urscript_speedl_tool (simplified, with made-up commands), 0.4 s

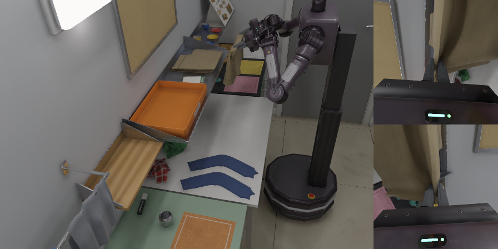R 278 811 2004, -87 42 27, -40 -91 12, 7. L 222 811 1820, -87 41 26, 39 91 -12, 7. Base. Camera 1324, -5 59 80, 100 8 0

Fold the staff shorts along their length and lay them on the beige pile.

right: speedl(in_tool([0.011, 0.131, -0.043, -0.26, 0.01, -0.01]), a=5)
right: rq_move(240)
left: speedl(in_tool([-0.015, -0.132, -0.040, 0.24, 0.01, -0.01]), a=5)
left: rq_move(241)
set_base([0.000, 0.000, 0.000])
